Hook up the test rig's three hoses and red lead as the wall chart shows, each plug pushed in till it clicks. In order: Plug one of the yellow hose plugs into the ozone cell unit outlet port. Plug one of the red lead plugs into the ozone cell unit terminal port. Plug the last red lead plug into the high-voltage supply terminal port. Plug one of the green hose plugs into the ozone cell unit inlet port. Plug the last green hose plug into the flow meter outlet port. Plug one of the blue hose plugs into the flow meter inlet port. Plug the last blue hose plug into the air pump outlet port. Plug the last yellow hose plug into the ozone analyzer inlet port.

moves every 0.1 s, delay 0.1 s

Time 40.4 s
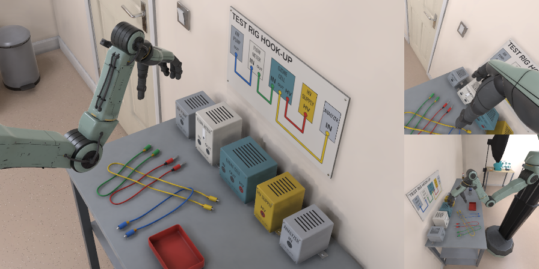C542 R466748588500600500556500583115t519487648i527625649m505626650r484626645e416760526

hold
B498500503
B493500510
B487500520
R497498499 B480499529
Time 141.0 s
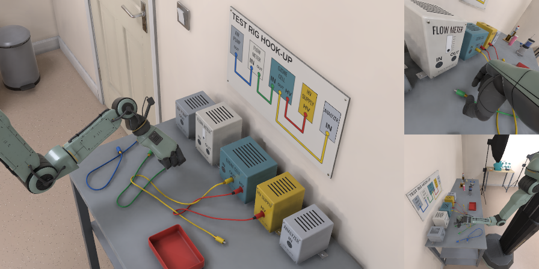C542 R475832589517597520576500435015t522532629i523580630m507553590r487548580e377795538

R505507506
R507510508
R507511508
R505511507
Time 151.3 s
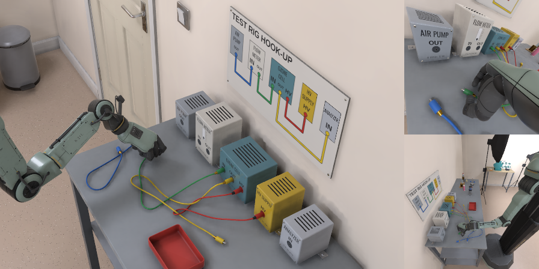C542 R455837604509597524593500464015t522532629i523580630m508552589r486548579e366798532

R500507501t501503499i501497499
R500506500t501510496i502490496m500500497r500501497
R500504500t500500501i500499500m500500501r500500501
Rt500501501i500497501m500500501r500500501
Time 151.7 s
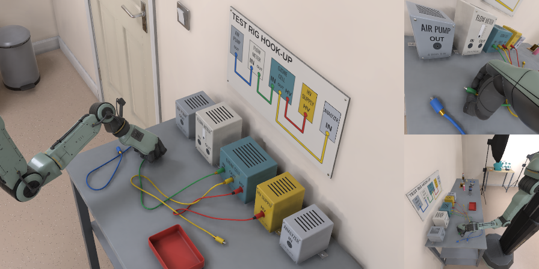C542 R455840605509597524593500464008t523537627i524576629m508552589r486548579e366798532

R500500500t500499502i500498503
Rt500502500
Rt499503500i500496500
Rt499504500i500495500
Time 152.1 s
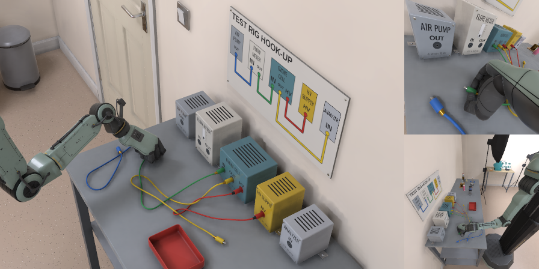C542 R455840605509597524593500464004t523539628i524571631m508552589r486548580e366798532

Rt500501500i500498499
Rt501509496i502491495m500500498r500500498
R500500500t503517491i504484489m500500496r500500496
R500495500t503521488i504480487
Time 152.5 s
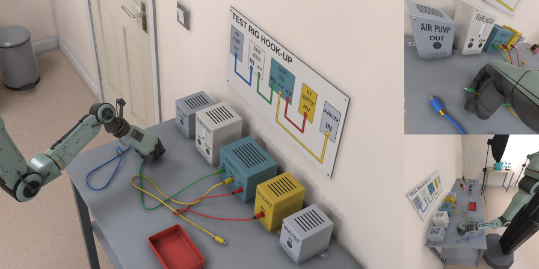C542 R455840605509597524593500464002t522540628i524570630m508552589r486548579e366798532

R501488499i504481489m500500496r500500496
R502481499t503521489i504481489m500500496r500500497
R503474498500501500500m500500496r500500497
R507467496500503501500m500500496r500501497
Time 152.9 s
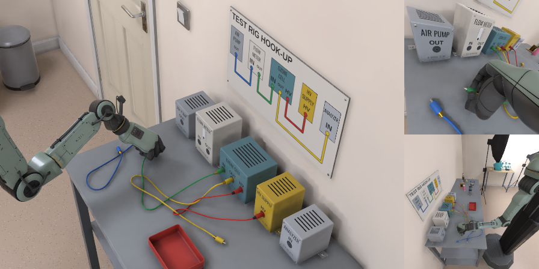C542 R456834604509597524593500464000t522542627i525568629m508552583r486549574e367798533

R512465492501506501500m500500496r500501497
R524476484501514503500
R535490476502523504500m500500497r500501497
R541499472503527504500
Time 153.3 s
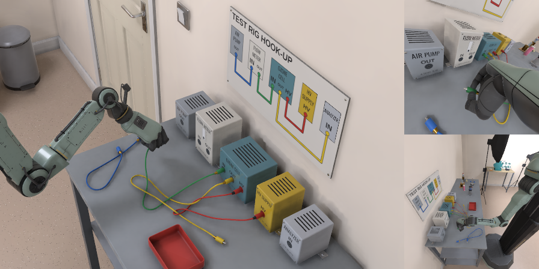C542 R464822599510596524586503449000t521542628i525568629m508552579r486550571e375796539

R541503472503527504500m500501498r500501498
R537507477502524503500r500501498
R531510482501519501500
R524511488500514500500
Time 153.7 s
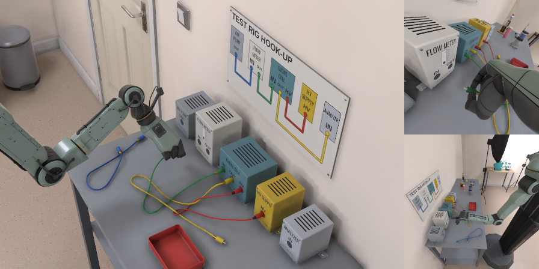C542 R481824588514596524561511421000t521542628i525568629m508553576r486551568e387791544

R518510492499510500500
R512507495499506500500
R507504497500504500500
R503502499
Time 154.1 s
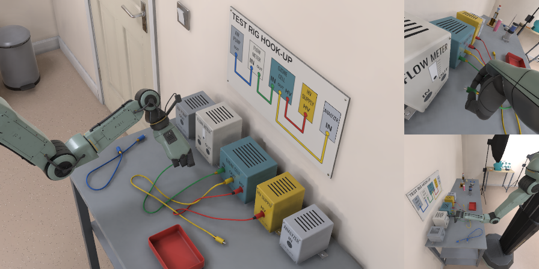C542 R488828585517596522550511414000t521542628i525568629m508553576r486551567e391789546

R501500500500500499500
hold
R499500500
Rt505521488i504481489m500501499r500501500
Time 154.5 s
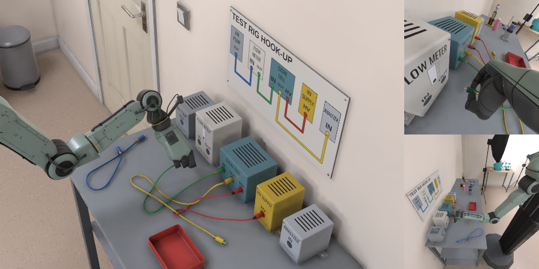C542 R489828584518596522549510413000t521542628i525568629m508553576r486551567e392789546

hold
R501500501
R505501503500502501500
R511502507499504501500
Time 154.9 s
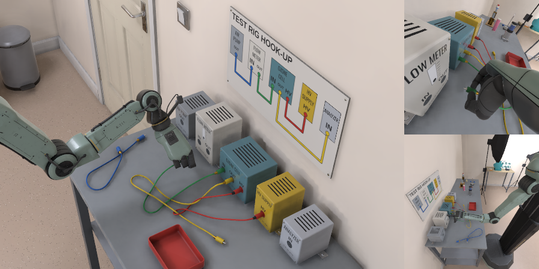C542 R489828584518596522549510413000t522542628i525568630m508554575r486552567e392789546

R517502511499505501500
R519502513499506502500
R518501511500505501500
R515500509
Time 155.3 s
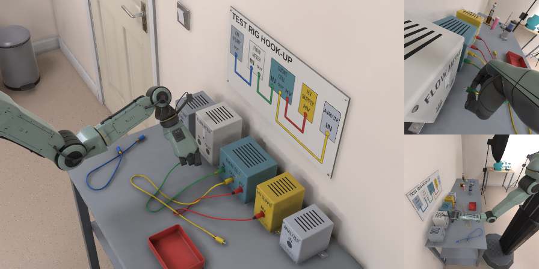C542 R496830589517597519541510409000t522542628i525568630m508554575r486552567e402781554

R510500506500501500500
R507499504
R505500503
R505500503
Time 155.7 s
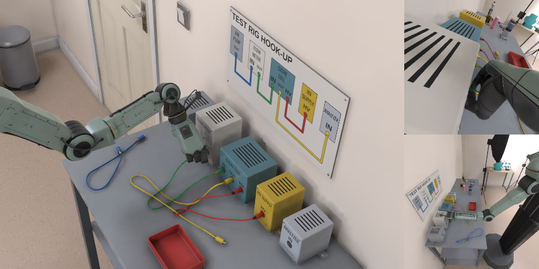C542 R500830591517597519540510409000t522542628i525568630m508554575r486552567e405778556

R505499504
R504499504
R505500504
R506500505
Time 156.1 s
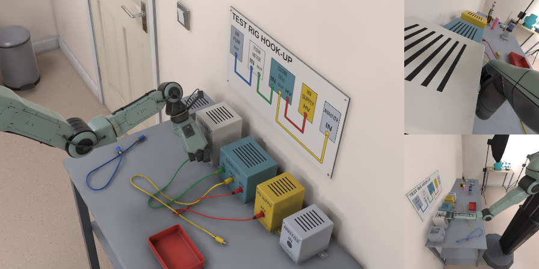C542 R502830592517597518540510409000t522542627i525568630m508554575r486552567e407776557

R507500506
R507500507
R508499508
R508500508t504520489i504480488
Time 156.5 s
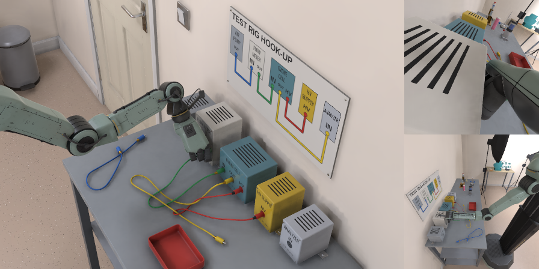C542 R503830593517597518539510409000t521543627i524569630m508554575r486552567e408775558

R507500507
hold
R506500507
hold
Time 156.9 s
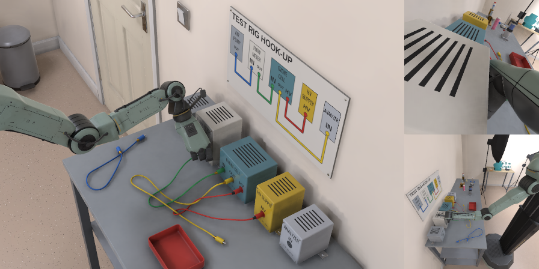C542 R504830594517597518539510409000t520543627i525569630m508554575r486552567e409774559

hold
R502500503
R500500500
R499500499
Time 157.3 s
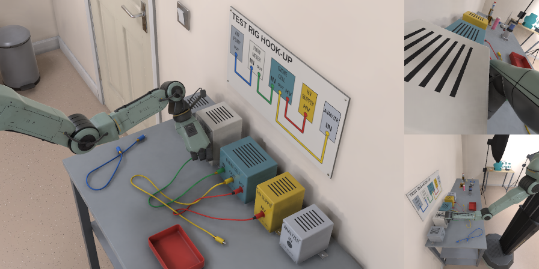C542 R504830593518597519539511409000t520543627i525569630m508554575r486552567e408775558

R498500499
R498500499
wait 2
Rt502511495i502489495
R499500500t499500500i500499500
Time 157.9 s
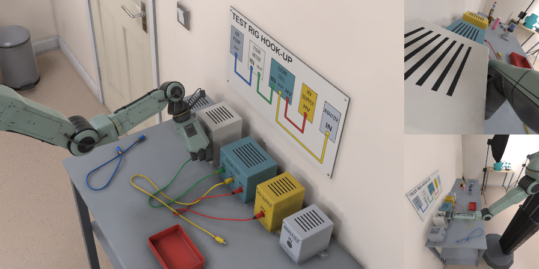C542 R504830593517597519540511409000t521543627i525568630m508554575r486552567e408775558

R500500500t500499500i499500500
Ri499500499
Rt500500499i500500499
R499500500t500500499i500501499
R496496498t501496500i500505500m500500501r500500501
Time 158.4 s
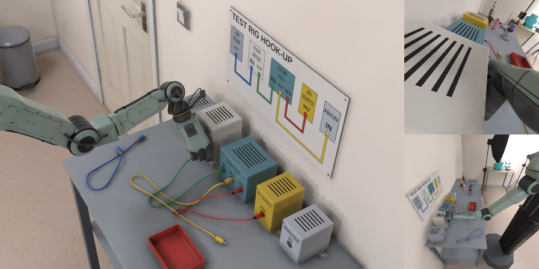C542 R504830593517597519540510409003t521540628i525570630m508554575r486552567e408775558

R492491495t501493501i499508500m500499506r500498505
R486486494500498500500t501495501m500499507r500499506
R479484494500494500500t501498501i499503500m500500507r500499506
R471488497499485499500m500500507r500499506
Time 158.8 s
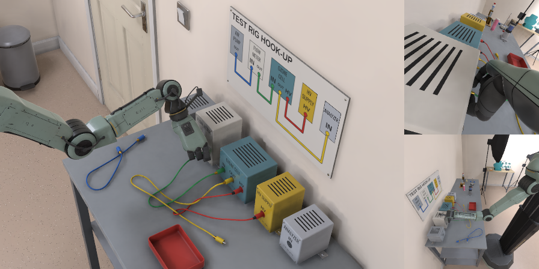C542 R499825591517597519542511410012t522534628i524578630m508553581r486551572e402780554

R465493502499477499500m500499506r500499505
R460496505499472499500m500499505r500498505
R458497506499469498500
R458498506499468498500
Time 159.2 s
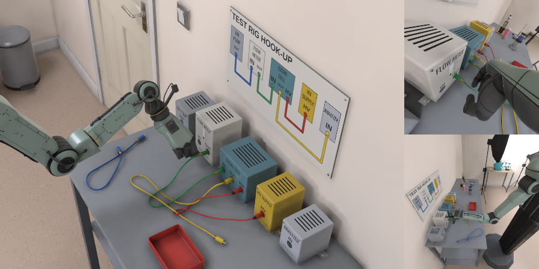C542 R485822592512597522567509426011t522535629i524578630m508553588r486549578e390789547

R458498507499468498500m500500501
R458498507500469498500
R458499507500469498500
R458498508501468498500
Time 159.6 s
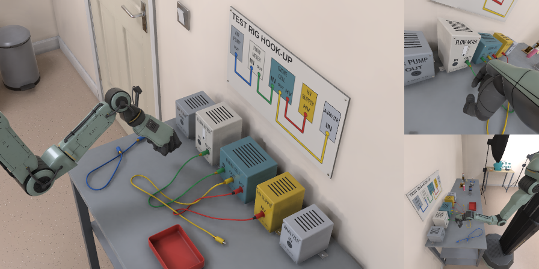C542 R466821595504597524594505465011t522535629i524578630m508552589r486548579e374797535

R458498508501468499500
R458499508501468499500
R459502508502469499500
R462510507502473499500
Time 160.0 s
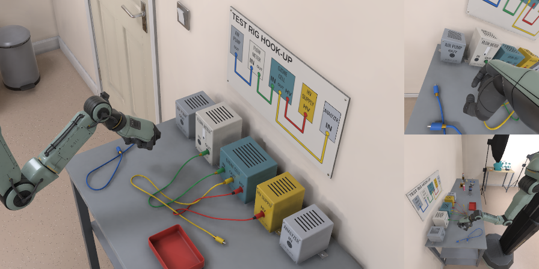C542 R445820599495597524598501518011t522535629i524578630m508552590r486548579e359800522

R468518506501478500500
R476521504501484501500
R485520503501489501500
R491516501501494501500
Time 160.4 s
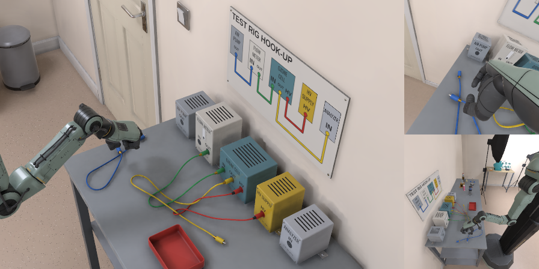C542 R432827601488597522589500546011t522535629i524578630m508552590r486548579e352800516

R495509501501497500500
R498504500
hold
hold
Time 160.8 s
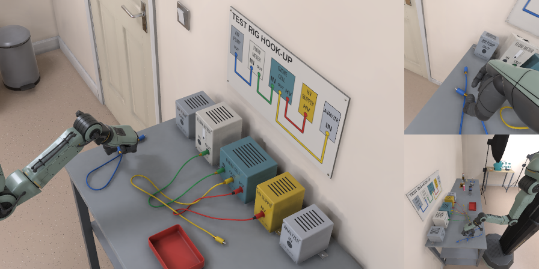C542 R430831602487597522586500550011t522535629i524578630m508552590r486548579e351800515

hold
R496505504495503498500t500501500i500499500
R491509508492506496500t500504499i500497499m500500498r500500498
R490510510494504497500t500501500i500499500m500500499r500500501
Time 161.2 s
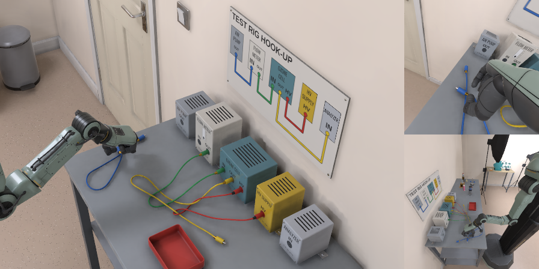C542 R429833603491598517589500546010t522536629i524577630m508552589r486548579e352800515

R493510509m500500501r500500501
R496510507m500500501r500500501
R497509504m500500501
R496506501
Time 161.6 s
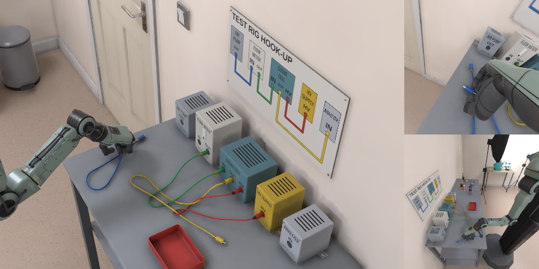C542 R426837606492599515589500545009t522536629i524577630m508552589r486548580e352800515

R494503498
R492502497
R492501497
R496503499
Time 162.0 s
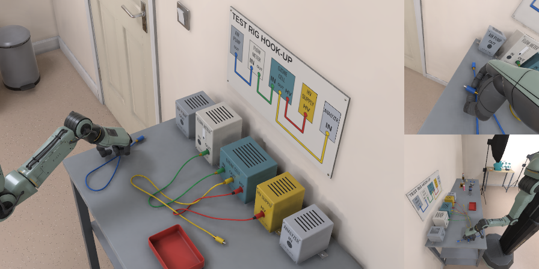C542 R424838605492599515589500545009t522536629i524577630m508552590r486548580e351800514

R500504500t500502500i500499501
R502504501t500505500i500496501
R501504501i500495500
R500503500i501495500
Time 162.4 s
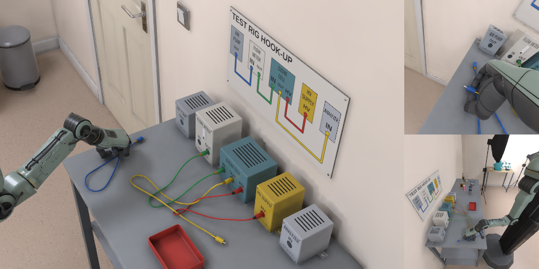C542 R424840605492599515589500545006t522539629i524575631m508552590r486548580e350800513

Ri501494500
Ri500498500
Rt501505497i501491496m500500498r500500499
Rt502515491i503483490m500500496r500500496
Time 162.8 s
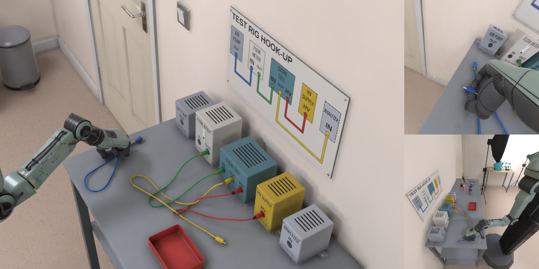C542 R424840605492598515589500545002t522540629i524571631m508552589r486548580e350800513

Rt503522487i505477486
Rm500500496r500500496
Rt503521489m500500496r500500497
R500500500m500500496r500500497
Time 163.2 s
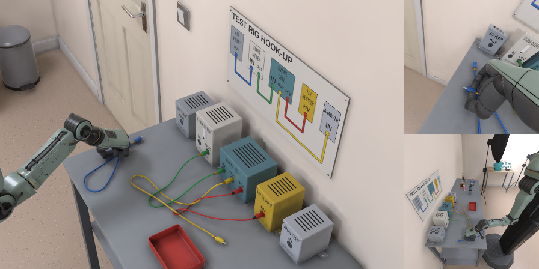C542 R424840605492599515589500545000t522542627i525568630m508552585r486548575e350800513

R501495500m500500496r500501497
R501488500m500500496r500501497
R502479500
R504471500500501500500t503522488m500500497r500501497
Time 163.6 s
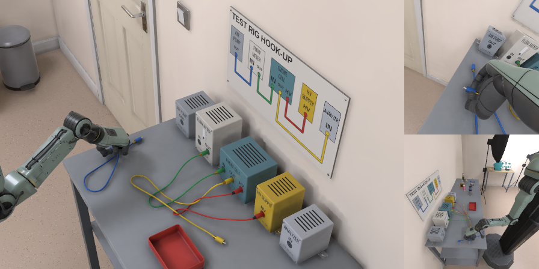C542 R424835605492598515589500545000t522542628i525568630m508552579r486549571e351800514

R509465499500505500500
R516464497501510500500m500501498r500501497
R524478495501519500500
R532492494501527500500
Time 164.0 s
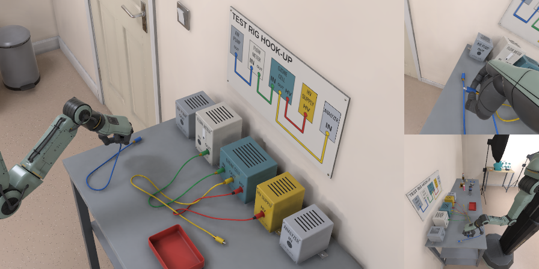C542 R431822604495598518595500530000t521542628i525568630m508553577r486550568e355800519

R535499494502530499500
R535500494502531498500
R535500494501531498500
R535500495501532498500
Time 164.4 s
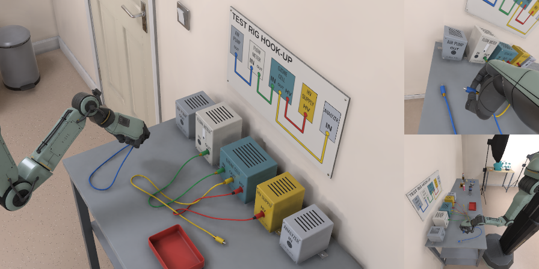C542 R446822601505598521599498485000t521542628i525568630m508553576r486551568e362799527

R535501495501532498500
R535501495500531497500
R535501494500531497500
R535502495500531497500
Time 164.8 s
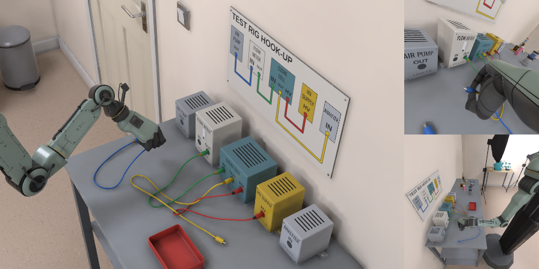C542 R460822599516597518584497446000t521542628i525568630m508553576r486551568e370797537

R536506496500528498500
R535510498500523499500
R529511499500517499500
R522510499499511499500
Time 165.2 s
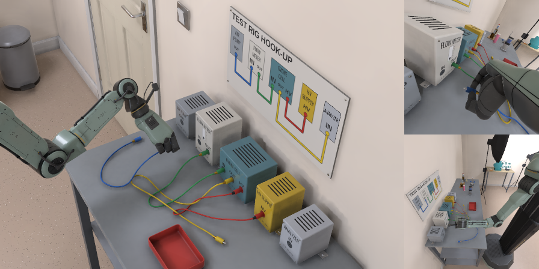C542 R477826597524597511555496417000t521542628i525568630m508553576r486551568e385789552

R514507499499506499500
R508504500500504500500
R503502500
hold
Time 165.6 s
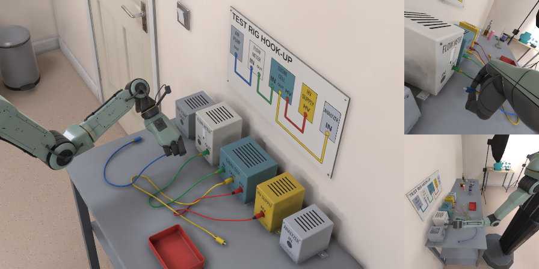C542 R481828596525597508549495413000t521542628i525568630m508553576r486551568e389787555

hold
hold
R505500503500501500500
R510501507500504501500
R515502510499506502500
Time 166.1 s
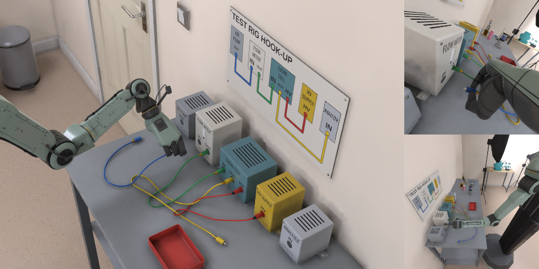C542 R483828597525597508548495412000t521542628i525568630m508553576r486551568e392785557

R517502511499506502500
R516501510499506502500
R513501508499505501500
R510500506500504501500
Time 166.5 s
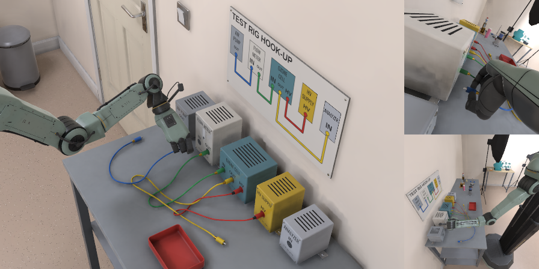C542 R489830601522597504539495408000t521542628i525568630m508553576r486551568e401776565

R506500504500503501500
R503500502
R501500501
hold
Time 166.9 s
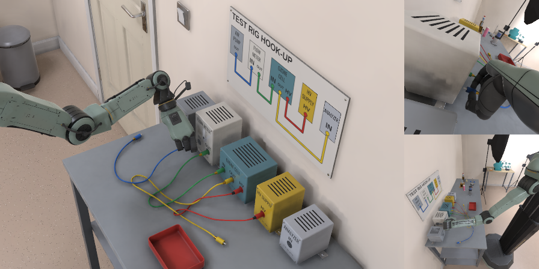C542 R492830603521598503536495407000t521542628i525568630m508553576r486551568e404772567

hold
hold
hold
R501500501
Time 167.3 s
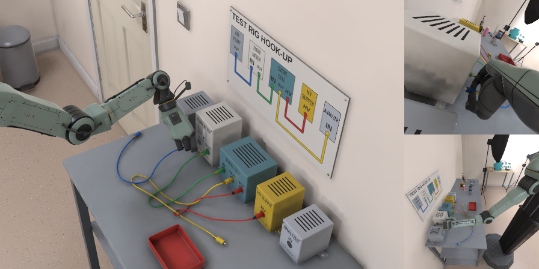C542 R492830603522598503536495407000t521542628i525568630m508553576r486551568e404772567

R503500502
R503500502
R503500501
R504499502
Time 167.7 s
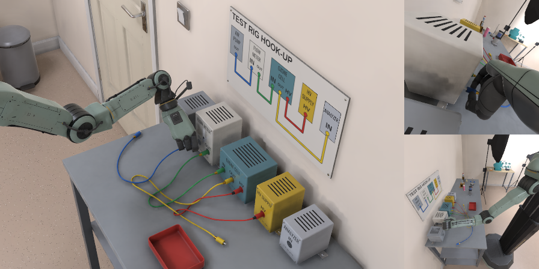C542 R493830603521598503536495407000t521542628i525568630m508553576r486551568e404771568

R504499503
R504500503
R505500504t506522488m500501499r500501500
R506500505
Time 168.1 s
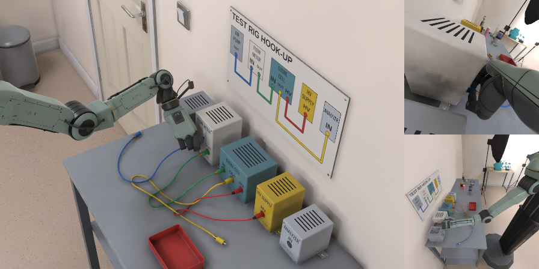C542 R495830604521598503536495407000t520542628i525568630m508554576r486551567e406769570

R507499506
R507499507
R508500507500500500500
R509500508
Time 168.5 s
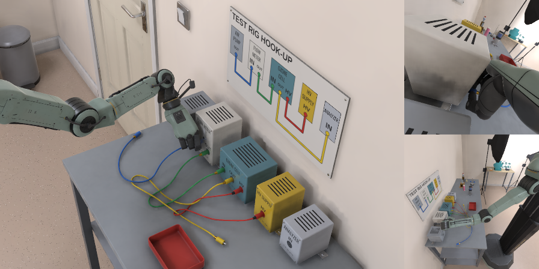C542 R496830605522598503536495407000t520543628i524569630m508554576r486551568e408767571

R508500508t505521488
R507500507
hold
R507500507
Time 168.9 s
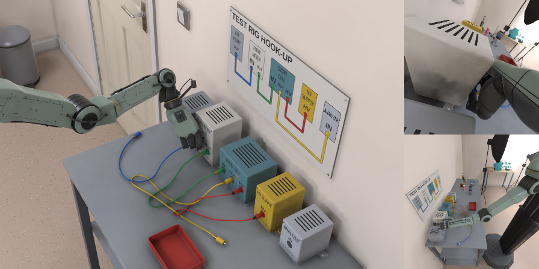C542 R496830606521598502535495407000t519543627i524569630m508554576r486551568e409765572

hold
hold
R503500503
R500500500
R499500499
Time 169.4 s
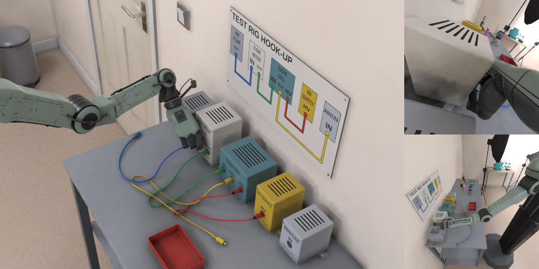C542 R496830605522598503535495407000t519543627i524569630m508554576r486551568e409766572

R498500499
hold
R499500499
hold
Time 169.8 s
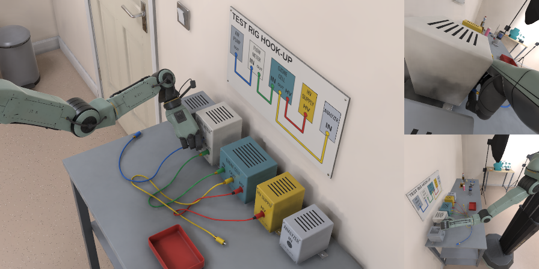C542 R496830605521598503536495407000t520543628i525569630m508554576r486551568e408767571

hold
Rt502511495i502489495
R500500500t499500500i500499500
Rt500499500i500501500
hold
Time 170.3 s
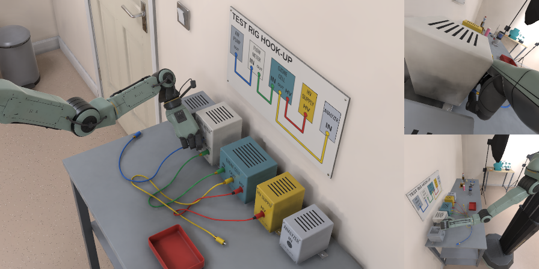C542 R496830605521598503536495407003t520540628i524570631m508554576r486551568e408767571

Rt501500499i500500499
R499500499t501500499i500500499
R496495497t500495500i499505499m500500501r500500501
R491490495t501493502i499508500m500499506r500498505
R483486495500499500500t502494501m500499507r500499506
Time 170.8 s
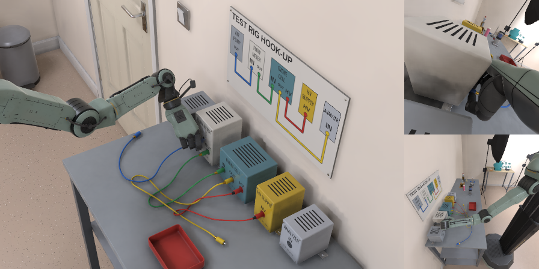C542 R495828604521598503536495407007t520538628i524573630m508554576r486551568e406770569

R476484497501497500500t502498501i500503501m500500507r500499506
R465487505501493500500t501497499i500503500m500500507r500499506
R455492514501489499500t500498500m500499506r500499506
R448495520502486499500m500499505r500499504
